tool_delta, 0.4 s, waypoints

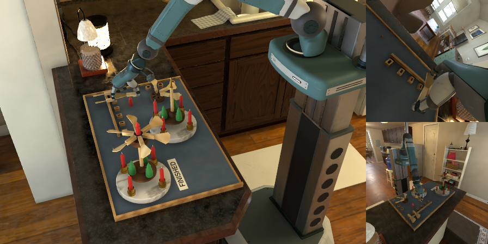R -238 989 1328, 3 98 19, -98 6 -17, 53, tips 15 0 124, 15 92 126, 7 45 63. Base. Camera 2008, -1 65 76, 100 1 0

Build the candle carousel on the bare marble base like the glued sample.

R621506512483478458485t500517500i501486501m500500500 B500500500
